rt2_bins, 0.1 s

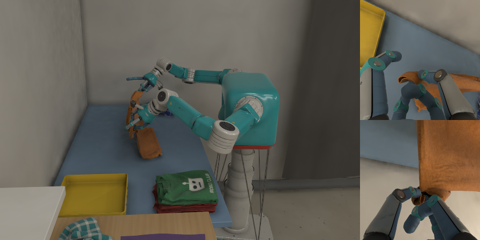R 596 -91 241, 58 48 -66, -6 83 55, 4, tips 0 -7 122, -17 0 79, 0 10 123, -98 0 106. L 539 345 236, 71 -21 -67, 63 -22 74, 0, tips 0 4 121, 48 0 123, 0 -9 124, 17 0 79. Base. Camera 262 1585 786, 6 -92 -38, -100 -8 4

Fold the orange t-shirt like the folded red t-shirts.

0 141 132 120 130 127 124 255 128 128 128 128 128 128 128 128 128 128 128 128 141 131 120 127 126 132 255 128 128 128 128 128 128 128 128 128 128 128 128 128 128 128
